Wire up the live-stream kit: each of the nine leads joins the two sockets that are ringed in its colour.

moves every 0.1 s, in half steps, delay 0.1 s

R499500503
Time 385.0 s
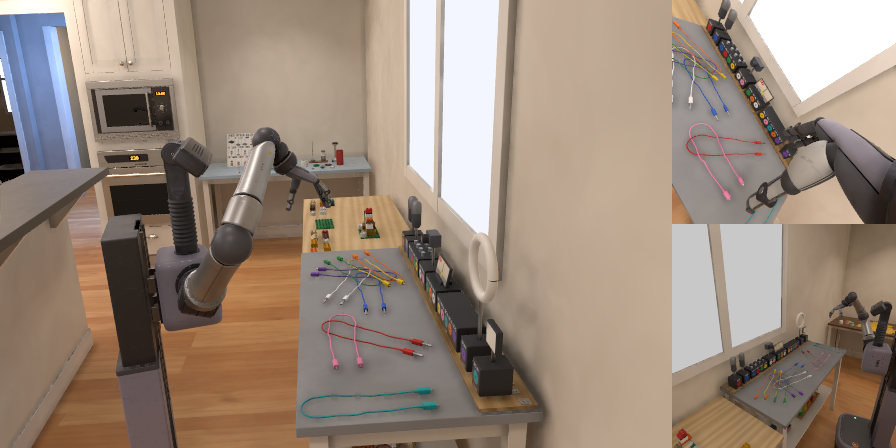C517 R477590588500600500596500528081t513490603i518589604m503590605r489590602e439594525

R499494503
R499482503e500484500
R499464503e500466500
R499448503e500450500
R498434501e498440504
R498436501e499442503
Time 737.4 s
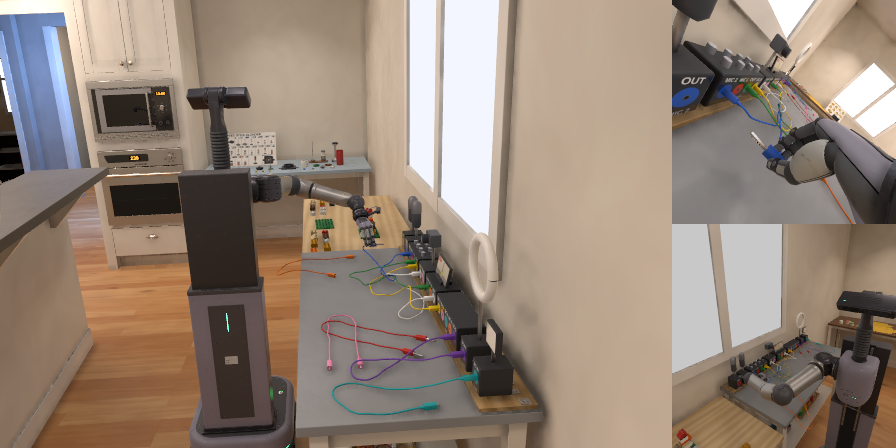C517 R530678758520594471504470405008t514531604i518552606m503551605r490546602e447626808

R580520501500488504500
R593524503500484504500
R587518501500486504500
R571512502
R549504501
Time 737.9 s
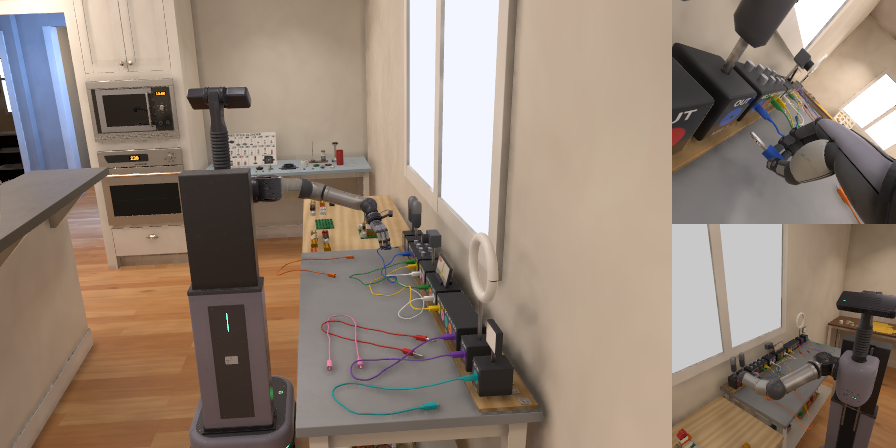C517 R547682759519594473514470406008t514531604i518552606m503551605r490546602e461629802

R532500499
R517498501
R507498500502498499500
hold
hold
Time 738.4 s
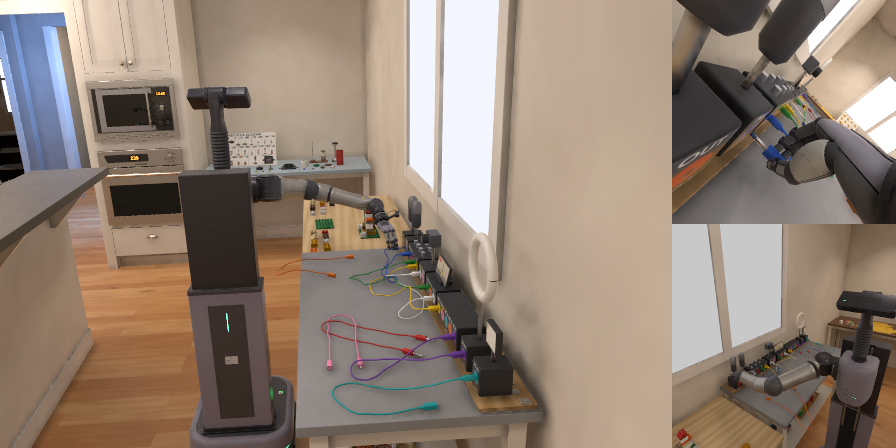C517 R552682759520594473515470406008t514531604i518552606m503551605r490546602e465629800

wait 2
R500496500498502501500
R502496503
R507496503
R510498501
R512498500
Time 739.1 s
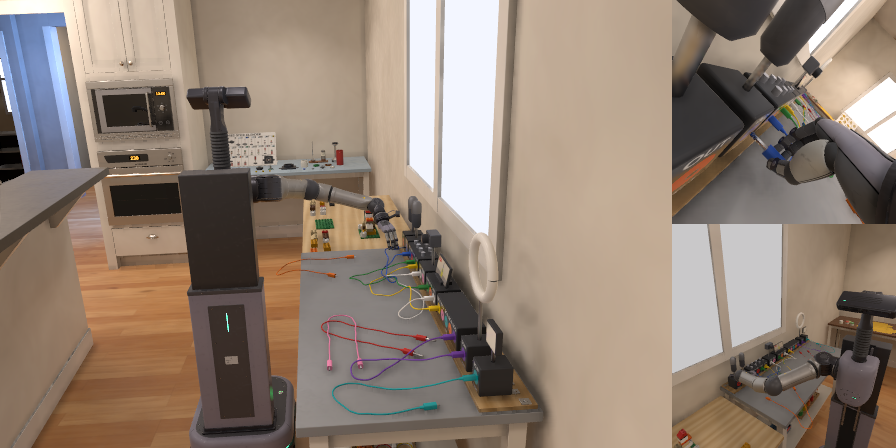C517 R553682759519594473514470406008t514531604i518552606m503551605r490546602e467629799

R512498500
R509498499
hold
hold
hold
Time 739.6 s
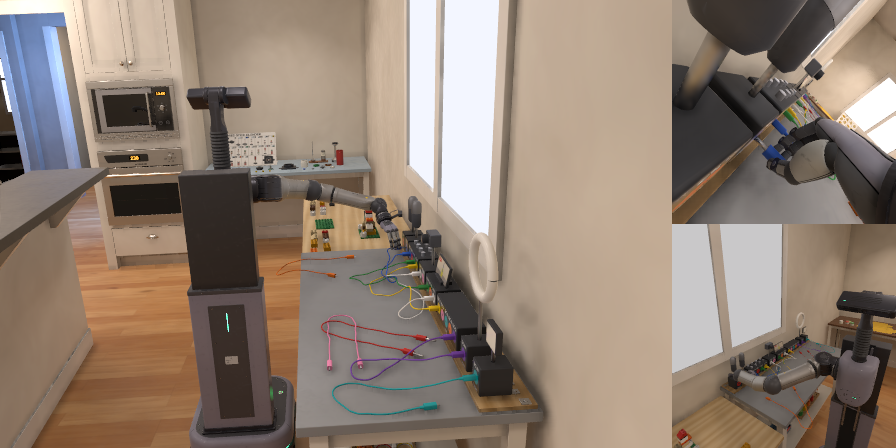C517 R555682759519594473514470406008t514531604i518552606m503551605r490546602e468630798

Rt503530485i499480492m501490496r500497499
R503498501t503532482i498479491m501489495r500496499
R507498500502500499500t503533481m501489495
R512500504t502535480m501489495
R516502507r501496498
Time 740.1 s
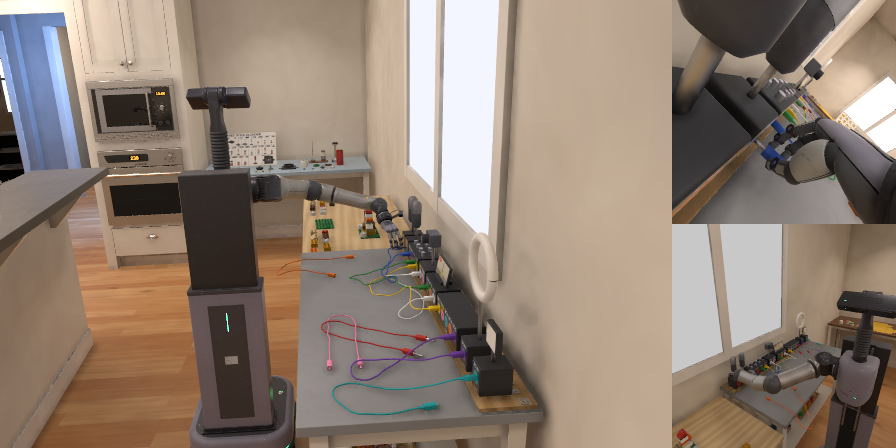C517 R555682759519594473513470405007t515530604i526550605m503550605r489545602e469630797

R517502506
R517502506
R517502506
R519502508
R521502508
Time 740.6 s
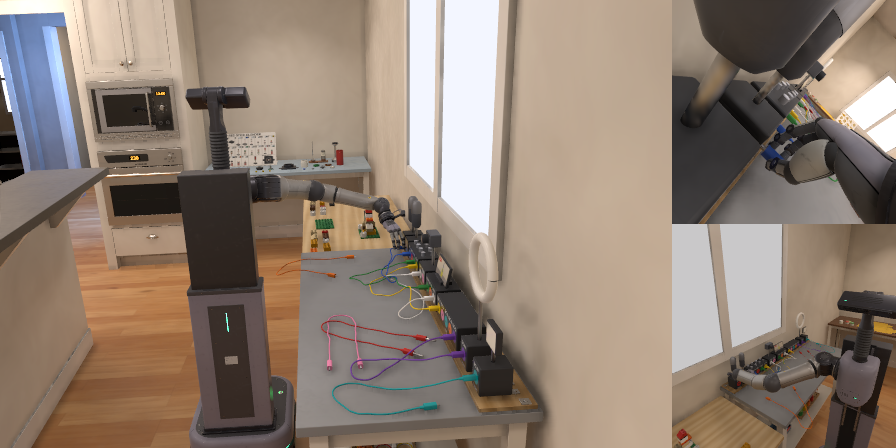C517 R558682759519594473513470405008t515530605i526550605m504550605r490545601e472630795

R521502508
R520502509
R520502509
R522502510
R528502511
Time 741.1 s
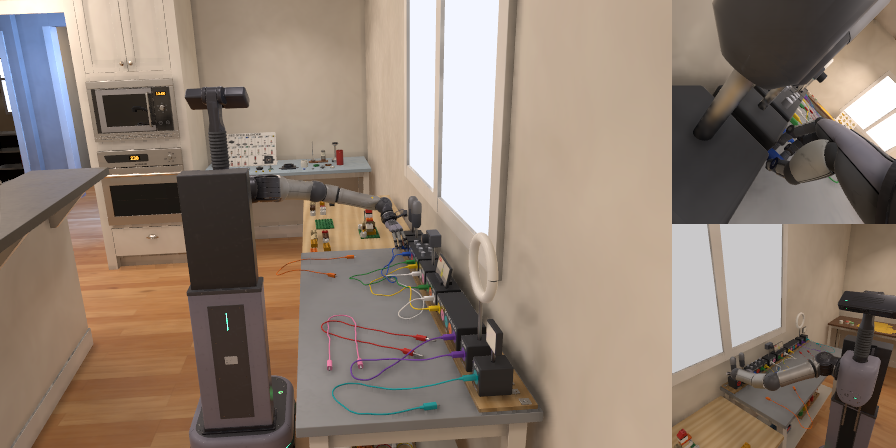C517 R560682759519594473512470405007t514530605i524550605m504550605r490545601e475630793

R531504512
R533504513
R539504514
R507506503500500500500
Ri494480491m500489495
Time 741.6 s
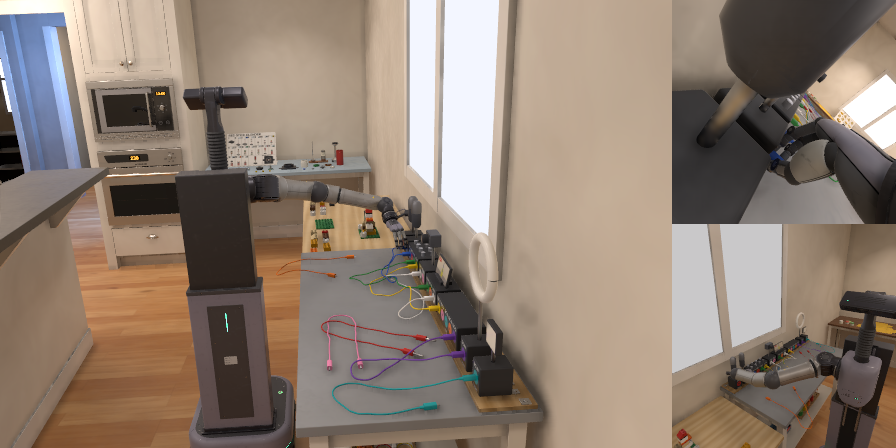C517 R560682759519594472510470405007t513529605i523549605m504549605r490545601e477631791

hold
hold
hold
R501504502501498502500
R498504501
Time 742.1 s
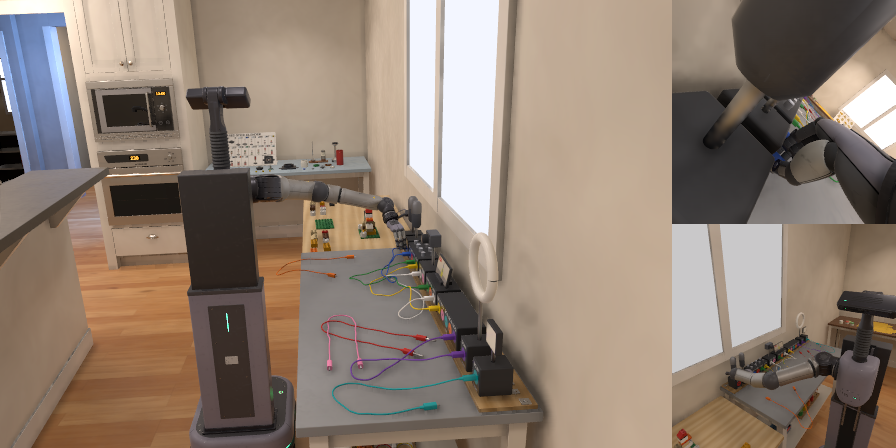C517 R561682760518594472511470405008t510530604i516550606m502550605r490546601e476630792

R490504499
R485504498
hold
hold
hold
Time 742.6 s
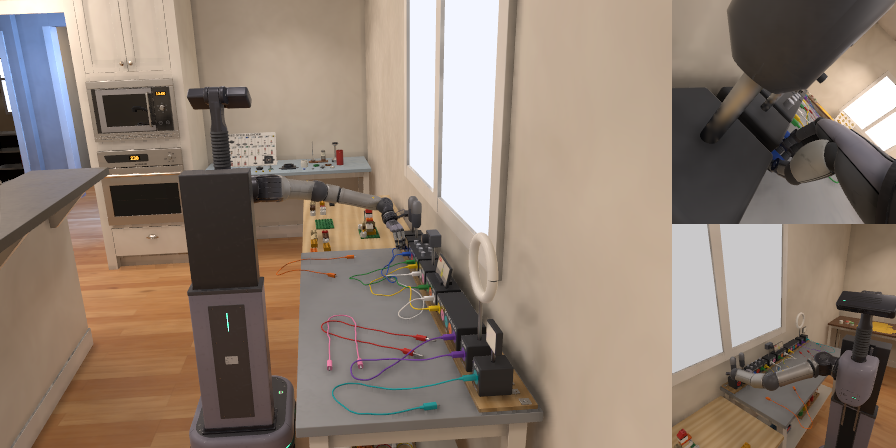C517 R560682760519594472512470405008t513530604i516551606m502550605r490545601e474630794

R489502497
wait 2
R491504496t505536480i501478490r500497499
Rt504529485i501482492m501491496r500500499
Rt501512495i501493497m501499498r500506500
R489502497t499496499i500503499m500505499
Rt498492500i499505500m500506500r500510501
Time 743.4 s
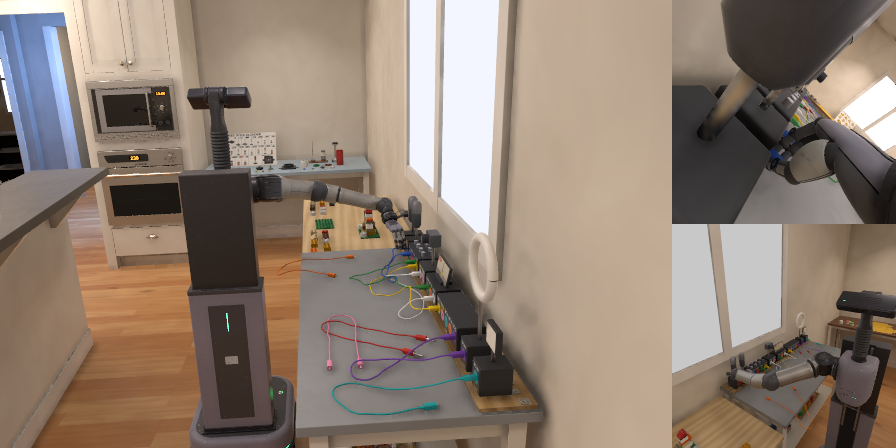C517 R560682760518594472512470405009t515530604i519552606m503551605r490548601e474630794

R490496499t497492501i499505500m500505501
R480478505
R461462509t500498500i500501500m500501500
R425452510
R391452509t500501500
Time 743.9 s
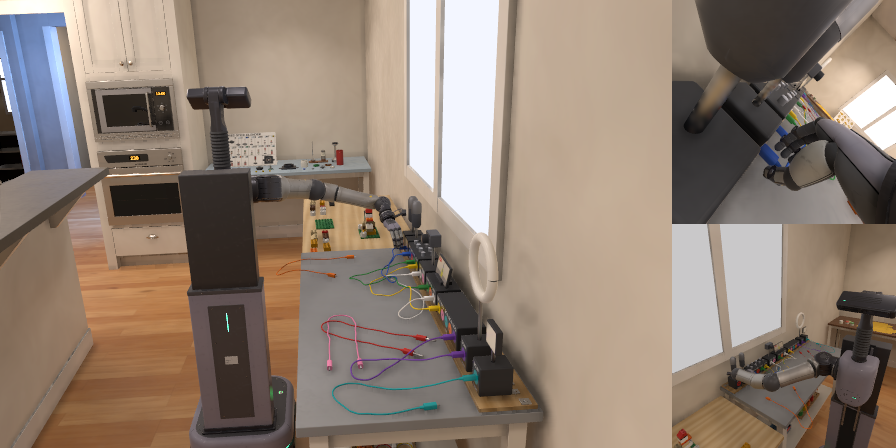C517 R555679760518594473511470405022t512522605i518557605m503557605r490557602e468627799

R379466505e391474559
R391480500
R428492497
R463498497
hold
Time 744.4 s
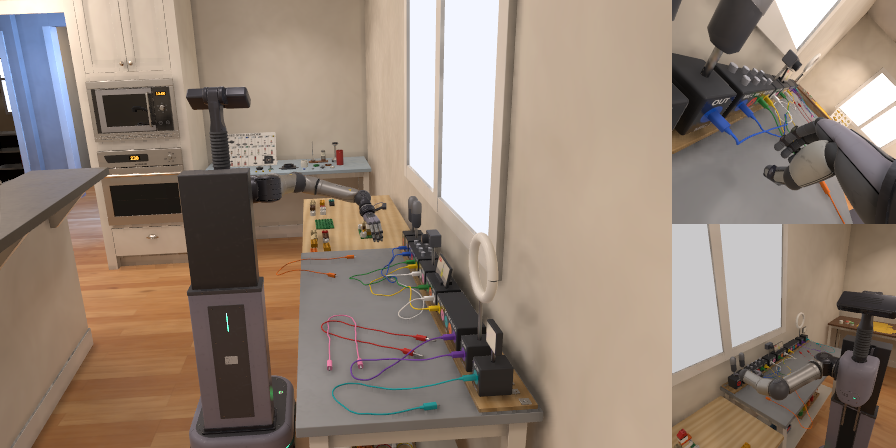C517 R536674761518594473511470405021t512523605i518556605m503557605r490557602e451623808

hold
hold
hold
B498500500
R499498498 B492500500
B484500500
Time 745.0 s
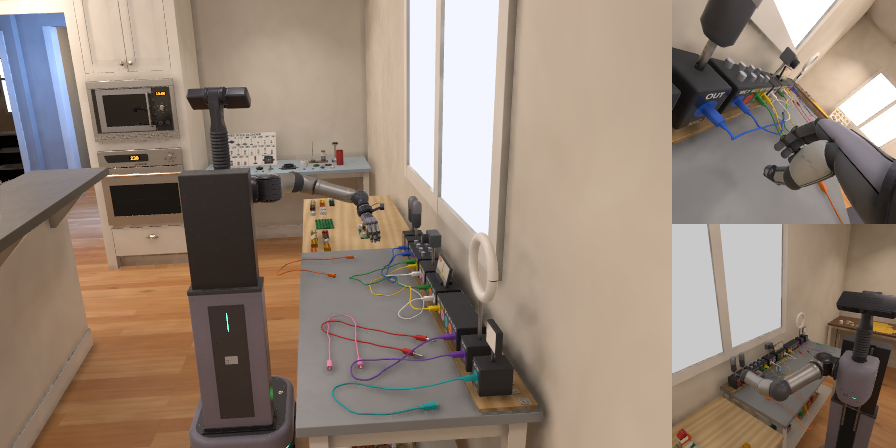C517 R535674761518594472511470405021t512523605i518556605m503557605r490557602e450622807

B475500500
B467500501
B459500501
B452500501
B446500500
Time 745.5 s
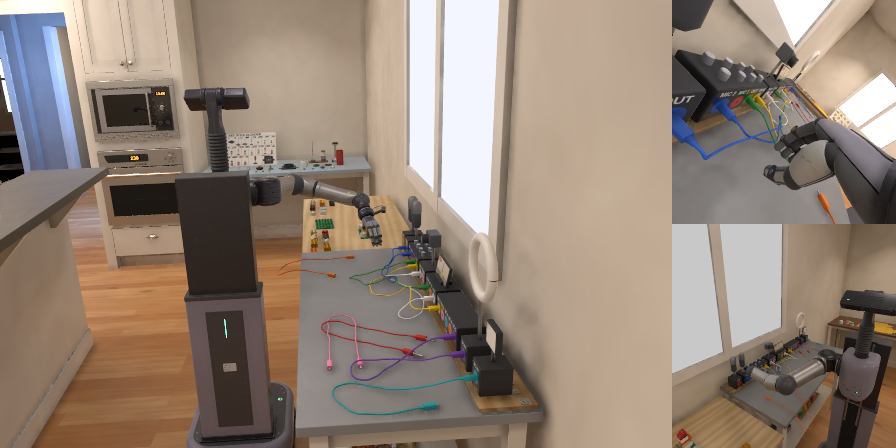C517 R535674744518594472511470405021t512523605i518556605m503557605r490557602e451622788

B441500500
B436500501
B432500501
B430500501
B429500501
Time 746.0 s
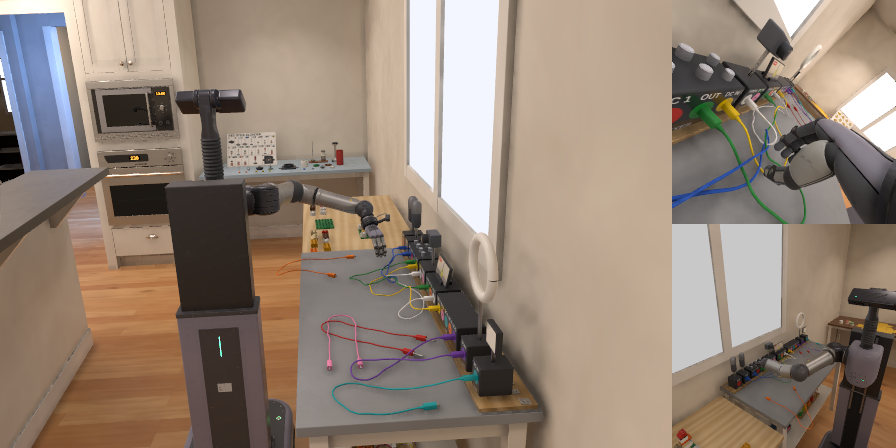C517 R537674711518594472512470405021t512523605i518556605m503557605r490557602e453622754

B428500501
B429500501
B431500501
B434500501
B437500501
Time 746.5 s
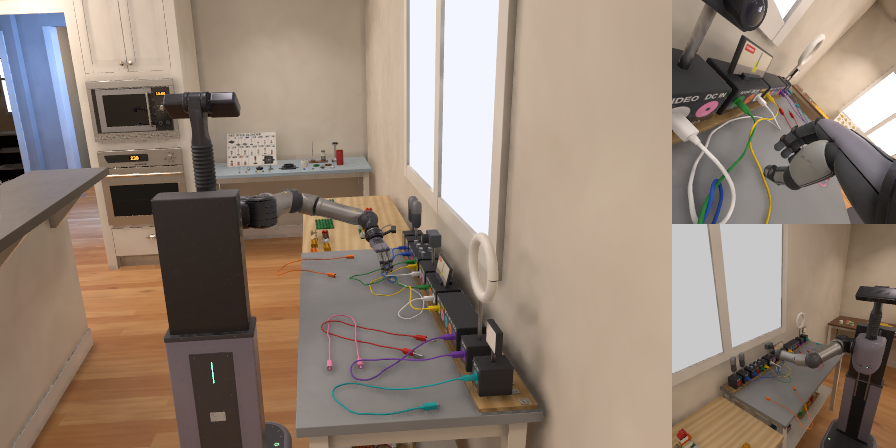C517 R539674674518594473512470405021t512523605i518556605m503557605r490557602e454622717

B442500500
B448500500
B455500500
B462500501
B469500501
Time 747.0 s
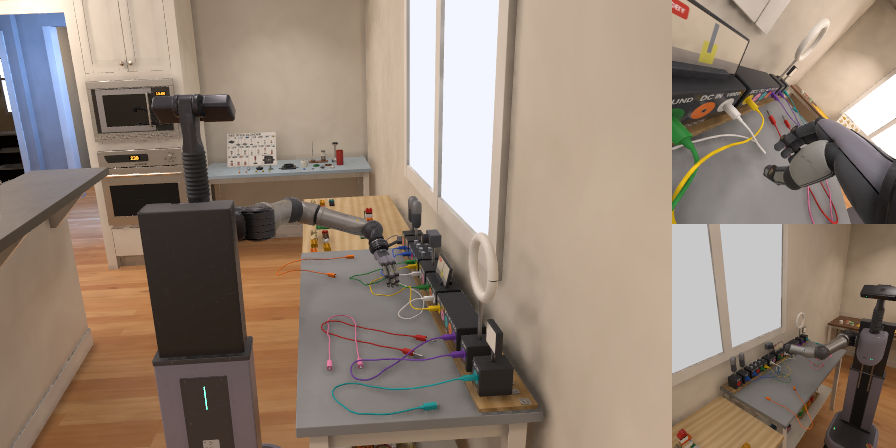C517 R540674645518595473512470405021t512523605i518556605m503557605r490557602e455622690

B477500500
B486500500
B494499500
hold
hold
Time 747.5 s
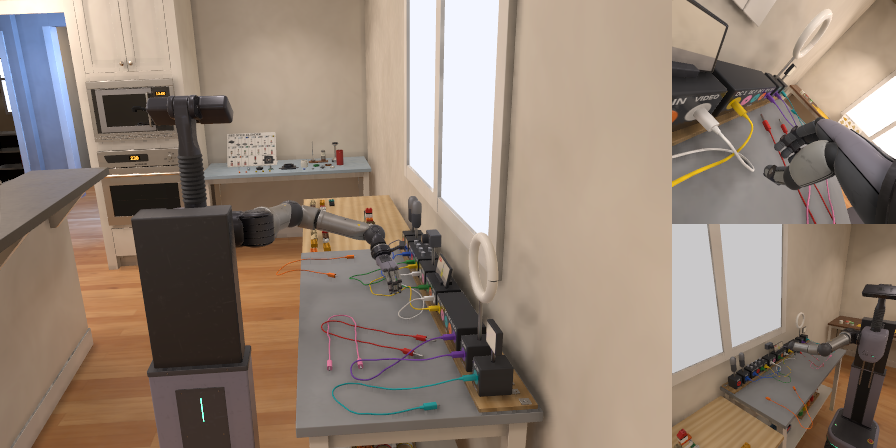C517 R541674637518594473512470405021t512523605i518556605m503557605r490557602e456622683

hold
hold
hold
hold
hold
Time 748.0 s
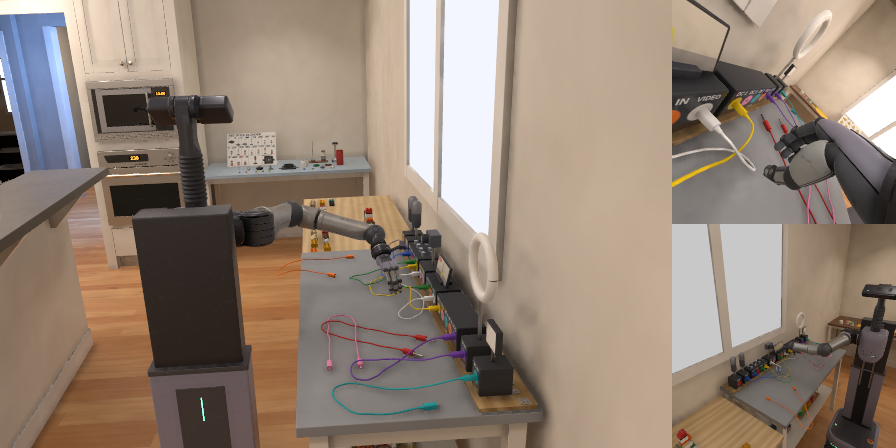C517 R541674637518594473512470405021t512523605i518556605m503557605r490557602e456622683

R489500481502512499500
R480500459504526500500
R467502429509546499500
R458502406512562497500
R452502393514570496500
R448502387513574495500
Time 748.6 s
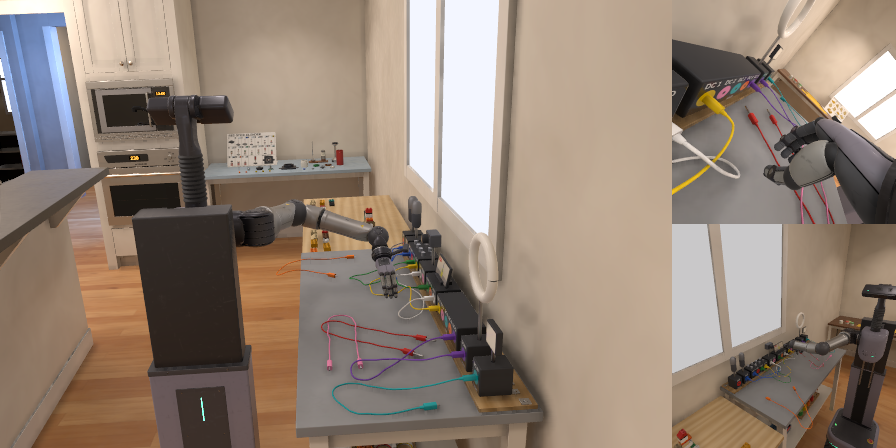C517 R535675625512596473486475404021t512523605i518556605m503557605r490557602e463620681

R445504386512576493500
R444504387511576491500e576494459
R444504387509576492500e580502450
R445504386508576490500
R445504386507576489500
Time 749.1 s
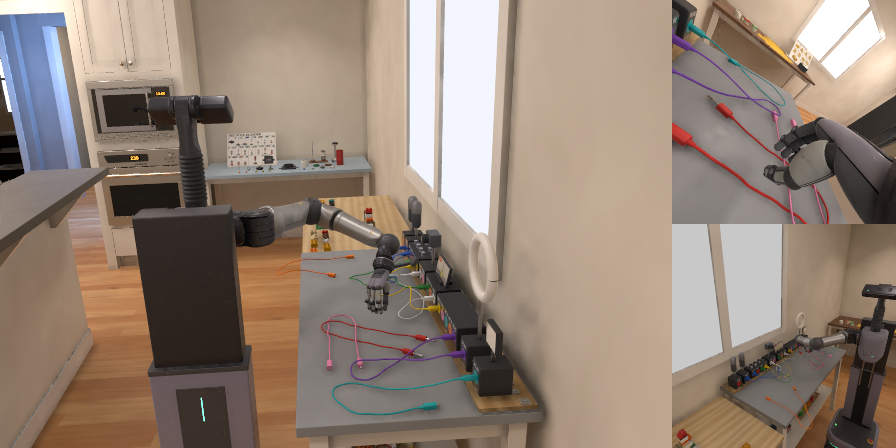C517 R524676602504597478437485424021t512523605i518556605m503557605r490557602e479619672

R445504386506576487500
R445504389506574487500
R446504390504574488500
R450504402503566489500
R457504414501558490500
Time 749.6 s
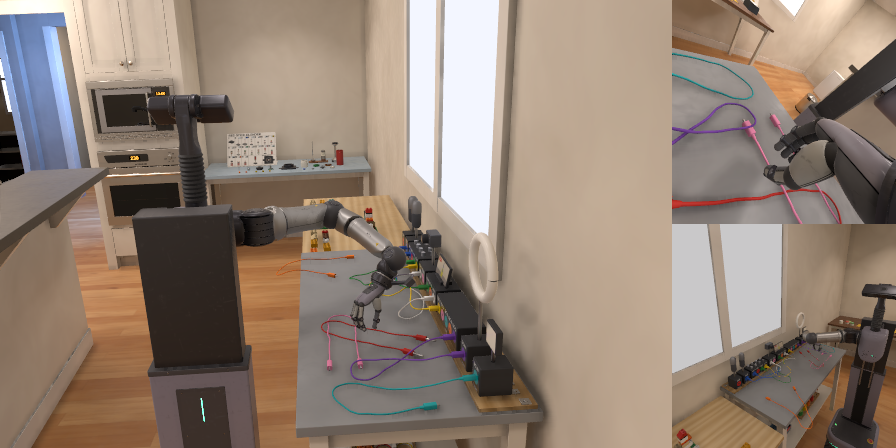C517 R513677578501598481405495468021t512523605i518556605m503557605r490557602e496618655

R468506435499544491500
R475508454499532494500
R485508474500518496500
R493508488
R496506498
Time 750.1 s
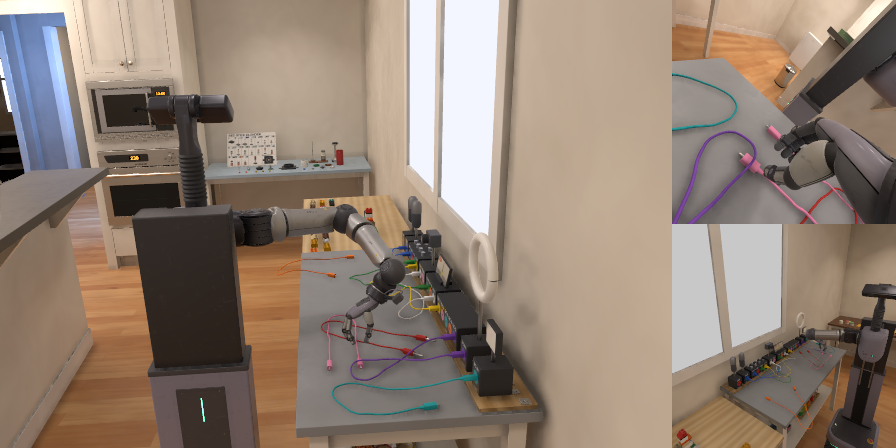C517 R508679567501598481400500495021t512523605i518556605m503557605r490557602e502617644

R497506499
hold
hold
hold
hold
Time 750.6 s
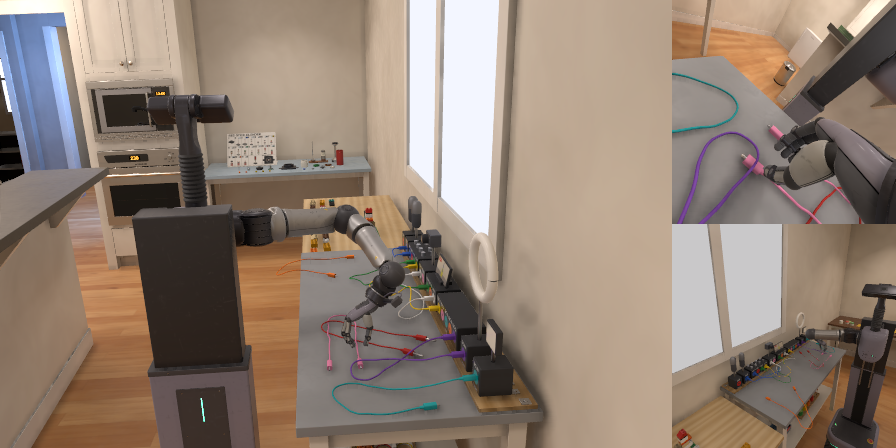C517 R508680566501598481400500495021t512523605i518556605m503557605r490557602e502617644

hold
hold
R498498504
hold
hold
R499498503
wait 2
R498520501
R497540502500498500500
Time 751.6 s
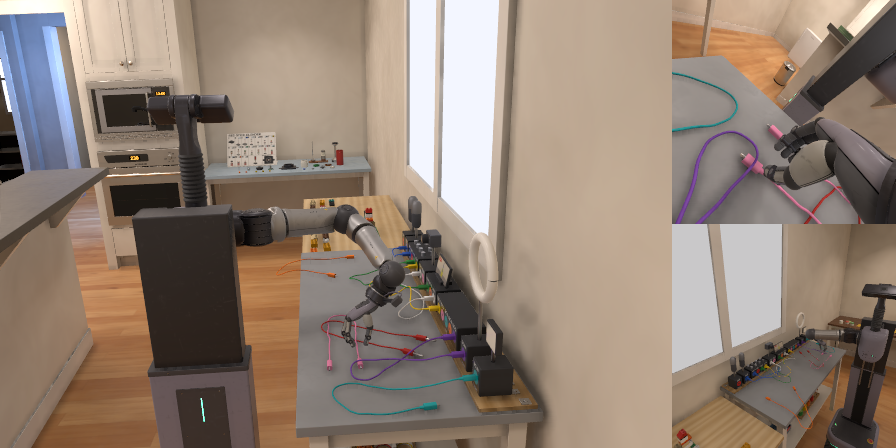C517 R508680567501598481400500495021t512523605i518556605m503557605r490557602e502617644

R497552502
R498550504
R499540503
R498530501
R498520497
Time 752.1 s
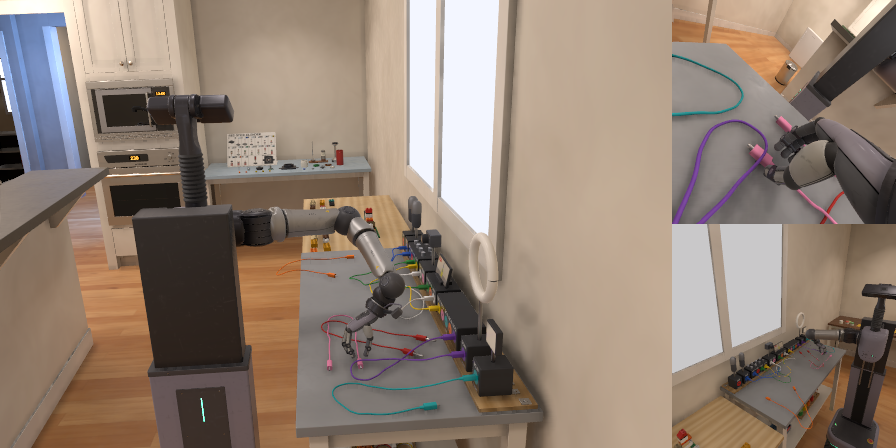C517 R508690567501598481400500494021t512523605i518556605m503557605r490557602e503618641

R498512492
R499506487
R500502484
R500500484
R500500488
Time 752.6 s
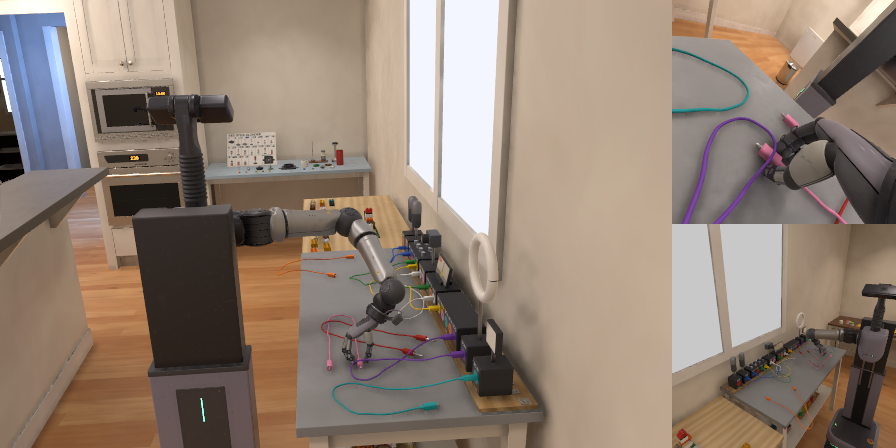C517 R508692565501598481400500494021t512523605i518556605m503557605r490557602e504618638

R499500494
hold
Rm501500500
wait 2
R498500501t500506500i500495500m500496501r500495500
R498502501
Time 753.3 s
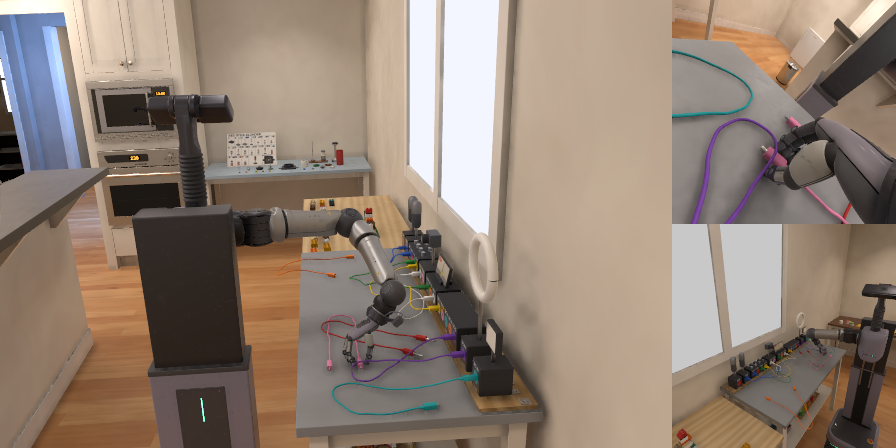C517 R508692564501598481400500494021t512523605i518556605m504556605r490556602e504618637

Rt500506500i500494500m500495500r500495500
R499500503t500506500i500494500m500494500r500495500
Rt500501500i500499500r500495500
R500500504t501508498i499495499m500498500r500494500
R500500507504498500500t502520493i499488496m500495497r500495500
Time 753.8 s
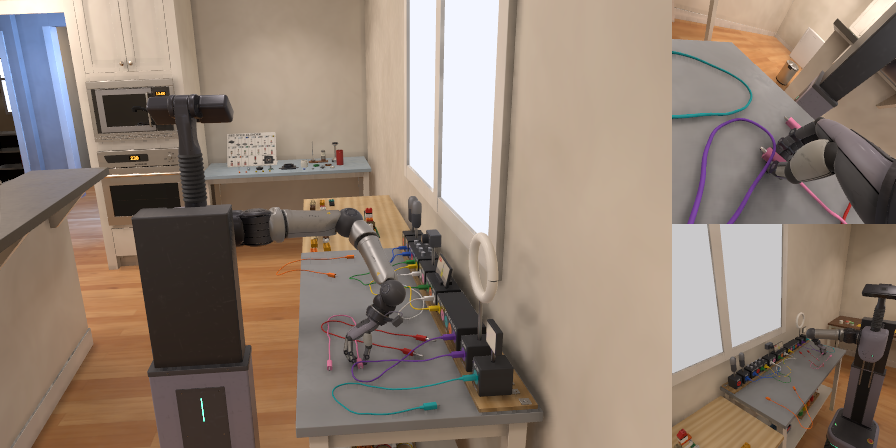C517 R508692564501598481400500494011t512527606i518551606m504551606r490548602e504618638

R499498510512498500500t503529487i499483493m500492496
R497494514519500500500t504531485i499481492m500491496r500496498
R496492516526500501500r500495498
R497488523533500501500t503527488i497484494m500493497
R498486527542500503500t501523491i496487495m500494498r501497499
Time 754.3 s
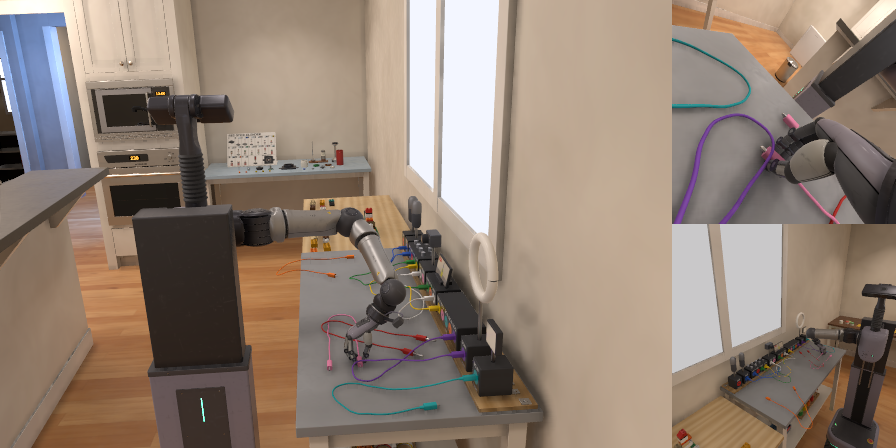C517 R508692566500600492400500493008t514529605i521549606m503550605r489545602e505617636

R497478534549500503500r501497499
R497472537553500503500
R497464537550500502500i499485494
R496462535542500500500
R496470524526500501500
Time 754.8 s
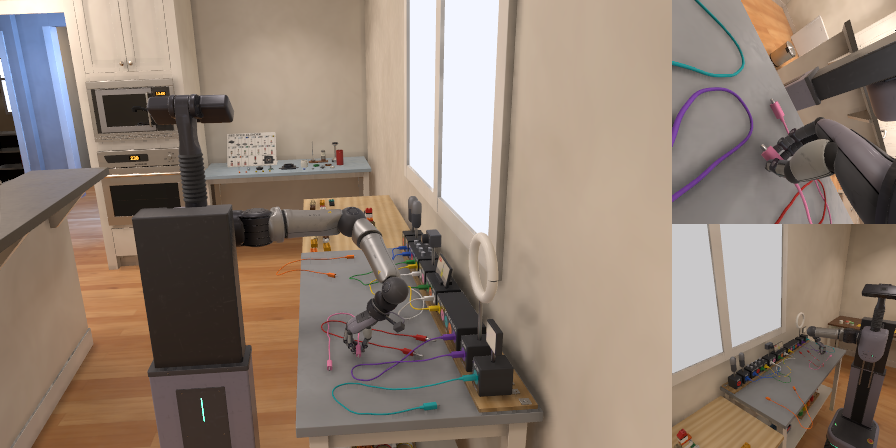C517 R507687574498596526400500493008t514529605i519550606m503550606r490545602e506616631

hold
R499494505505500501500
hold
hold
hold
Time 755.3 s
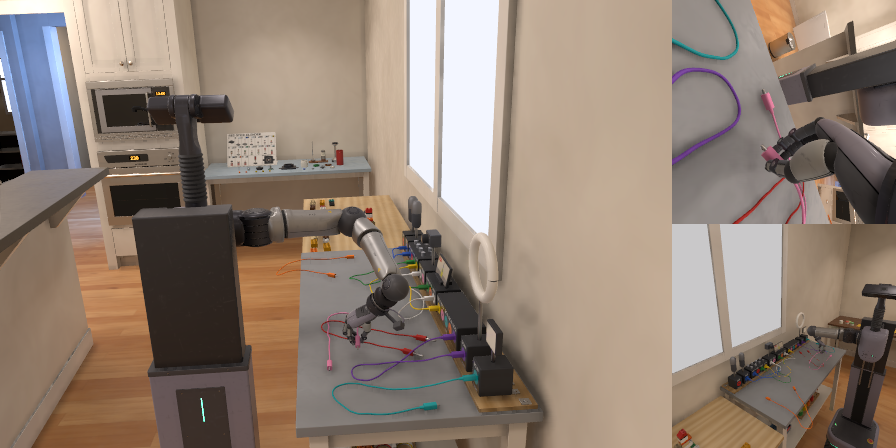C517 R507684577498594535400500493008t514529605i519550606m503550605r490545602e506615630

B504500500
B517500499
B533501498
B545501497
B549501497
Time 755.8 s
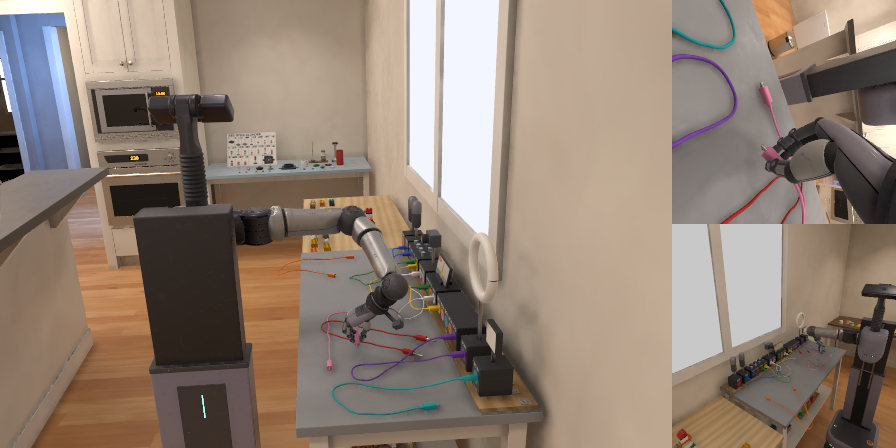C517 R506684585498593535400500494008t514529605i519550606m503550605r490545602e506615642

B545500497
B533500498
B516500499
hold
hold
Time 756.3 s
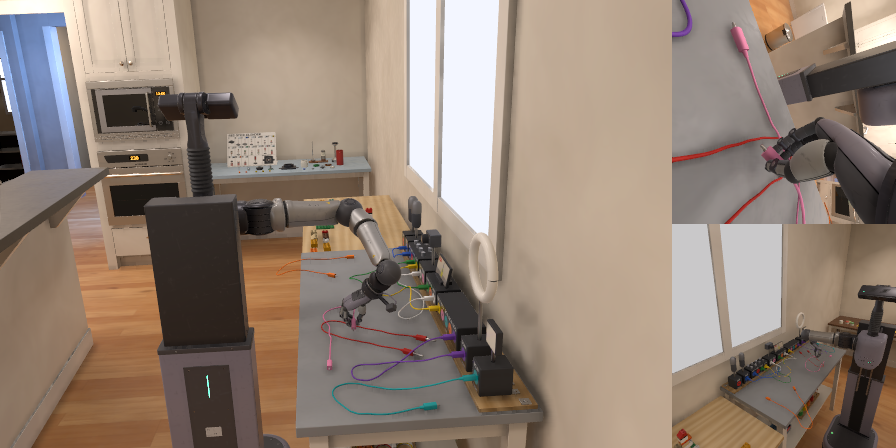C517 R505684603498594534400500494008t514529605i519550606m503550605r490545602e505615655

hold
R498498504
hold
hold
hold
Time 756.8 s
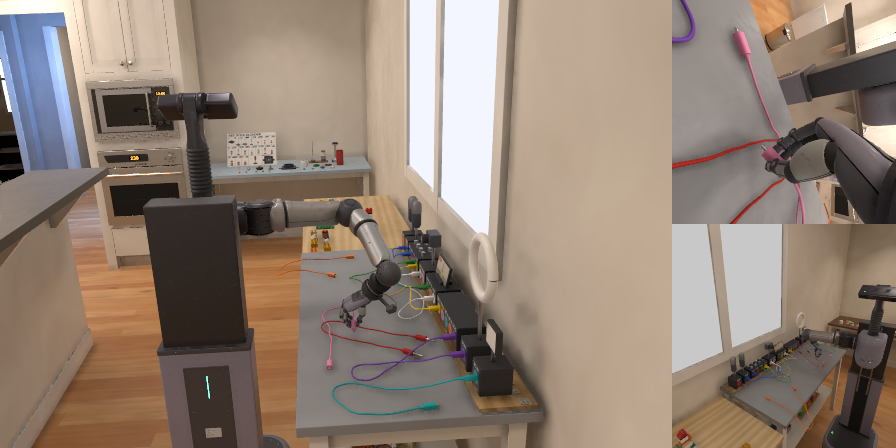C517 R505684602498594535400500494008t514529605i519550606m503550605r490545602e505615655

R508496521496488500500
R521494546492476498500
R538492580485456498500
R550490603480442493500
R557488618477434493500
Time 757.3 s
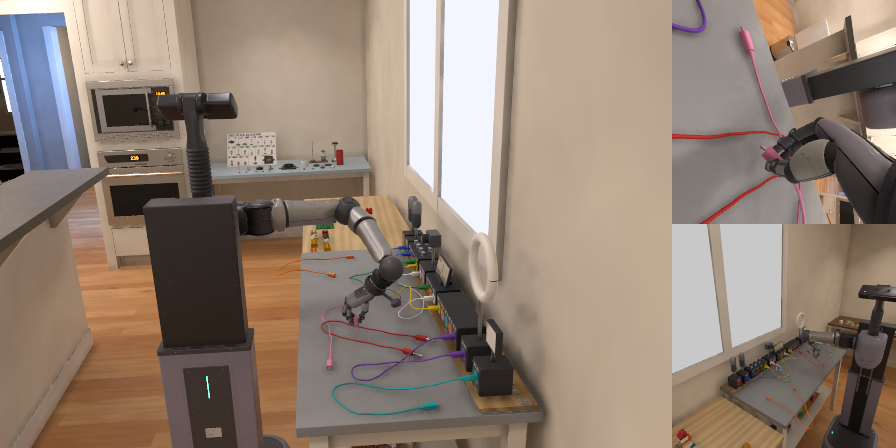C517 R509683609494595529402500479008t514529605i519550606m503550605r490545602e501616669

R560488623478430490500
R561488624478430487500
R561488624480430486500t501526489i498484494m501493497r500497499
R558488624482430483500t502529487i498483493m501492496r500496498
R558488624484430481500t501526489i498484494m500493497e413514576
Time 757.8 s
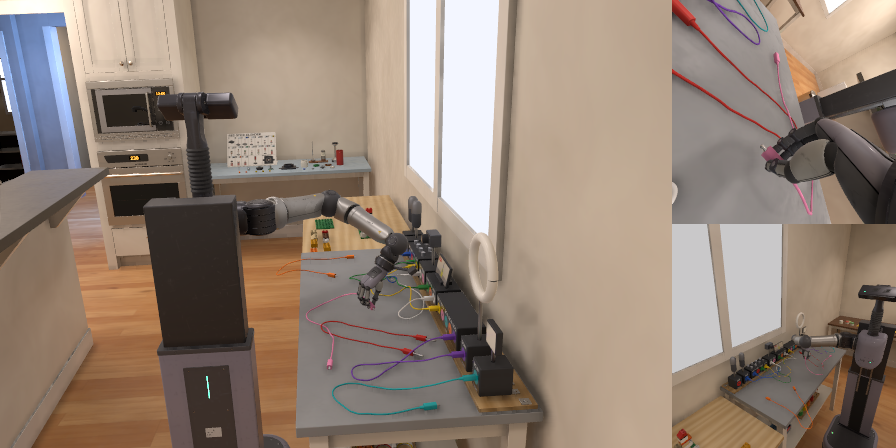C517 R522681634492599509425500434008t514529605i519550606m504550605r489544602e484616693

R557488622485428479500t501524490i498485494m500494497r501497499
R557490622487428478500t501523490
R557488622490428476500
R555490619493432476500
R549490606497438479500
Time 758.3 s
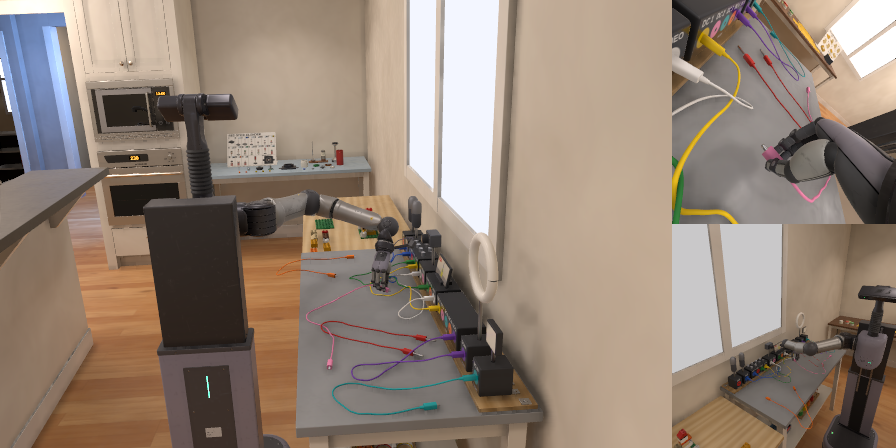C517 R535679659506600498468500405008t515530605i517551606m503549605r490543602e467618705

R543492591498446480500e455510518
R532492569498458485500e469512511
R523494549500470488500
R514496531500482493500
R508496516501488495500
